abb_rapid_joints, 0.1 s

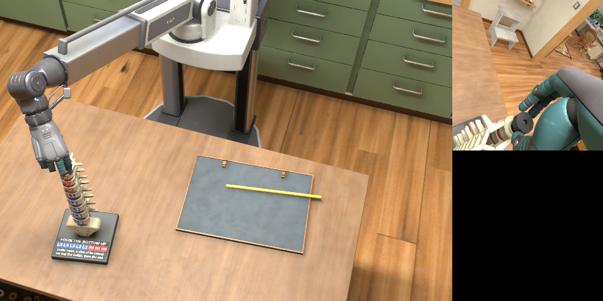R joints 11 110 317 30 -87 -51, 855 -59 376, 0 -1 -100, 72 70 0, 28, tips 14 25 122, 23 69 123, 6 69 123, -9 31 77, -18 31 67. Torso joints 630. Base. Camera 1570 564 1615, -58 -15 -80, -29 96 3
MoveAbsJ [11.3,109.6,316.6,29.5,-87.0,-51.2], vmax, fine, tool0;
g_MoveTo 28.5;
Set_thumb [14.4,25.5,121.7];
Set_index [23.5,69.2,123.4];
Set_middle [5.8,68.7,122.8];
Set_ring [-8.7,30.9,76.8];
Set_little [-17.6,31.0,67.4];
Set_torso [629.5];
Set_base [0.0,0.0,0.0];

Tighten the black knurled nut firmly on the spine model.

MoveAbsJ [11.3,109.6,315.3,29.3,-86.8,-50.8], vmax, fine, tool0;
g_MoveTo 23.9;
Set_thumb [15.4,28.5,121.7];
Set_index [23.5,62.7,122.4];
Set_middle [6.8,65.7,122.8];
Set_ring [-8.7,31.1,77.7];
Set_little [-17.4,32.1,69.7];
Set_base [0.2,0.0,0.0];
